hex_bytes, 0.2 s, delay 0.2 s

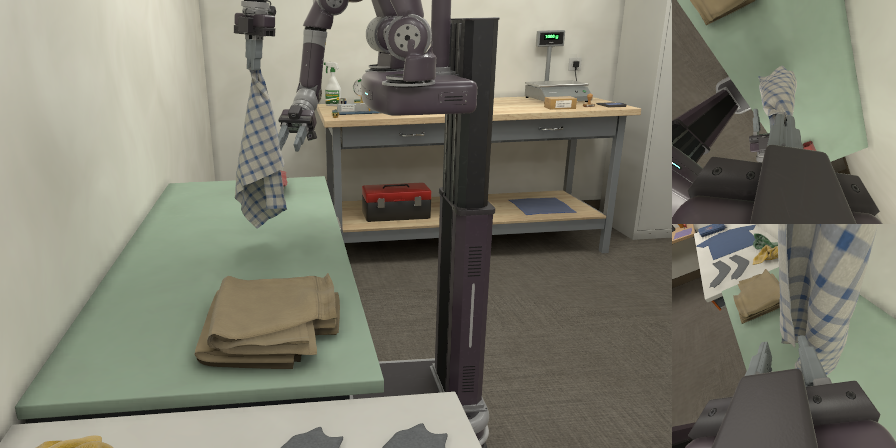R -139 319 1623, -24 53 -82, -96 -2 28, 40. L -213 100 1565, -10 100 1, -85 -9 51, 3. Base. Camera 759, -1 32 95, 100 2 0

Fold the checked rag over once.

8087FF8B180080080093B800800800800800800FB3800800800
